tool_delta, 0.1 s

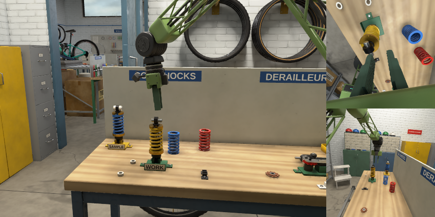R -15 213 963, 11 99 -3, 15 1 99, 26. Base. Camera 429, 0 21 98, 100 0 0

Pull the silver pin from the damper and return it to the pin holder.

R487480509499508497500 B500500500
